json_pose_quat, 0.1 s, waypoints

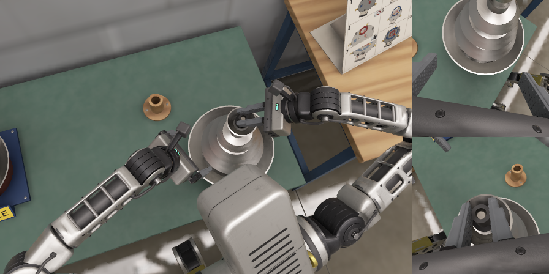R 379 -155 1091, 43 64 -64, 83 -56 0, 22. L 365 -3 1065, 11 -57 -82, -98 -19 0, 110. Base. Camera 167 120 1937, 24 -19 -95, -48 -87 5
{"right": {"position": [0.379, -0.155, 1.091], "rotation": [0.200, -0.800, -0.425, -0.373], "gripper": 0.022}, "left": {"position": [0.365, -0.003, 1.065], "rotation": [0.193, 0.734, -0.608, 0.232], "gripper": 0.110}, "base": [0.000, 0.000, 0.000]}

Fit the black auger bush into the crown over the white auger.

{"right": {"position": [0.379, -0.155, 1.077], "gripper": 0.000}, "left": {"rotation": [0.193, 0.733, -0.610, 0.231]}}
